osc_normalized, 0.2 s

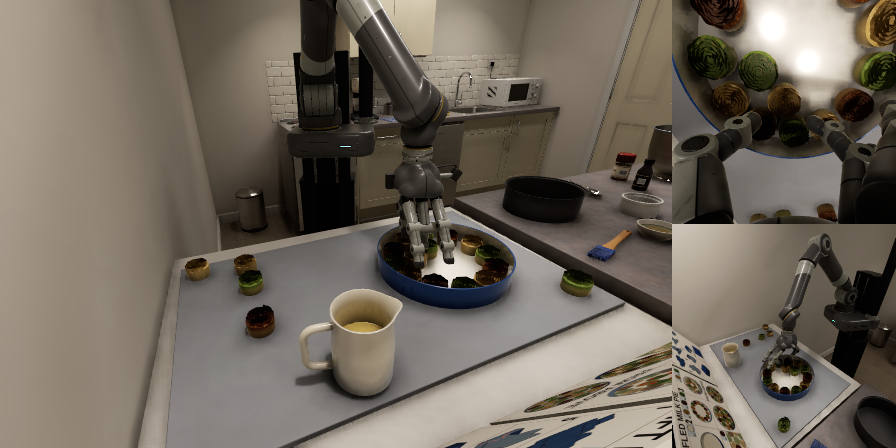R 535 262 90, 4 1 -100, 97 22 4, 55, tips 0 -41 175, 30 115 164, 0 38 178, -30 115 164. Base. Camera 1183 153 435, -90 -9 -43, -8 100 -4

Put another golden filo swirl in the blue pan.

[0.026, -0.255, 0.087, -0.001, -0.007, 0.053, 0.26, 0.000, 0.000, 0.000, 0.000, 0.023, -0.022, 0.000, 0.000, 0.000, 0.000, 0.023, -0.022, 0.000, 0.000, 0.000]
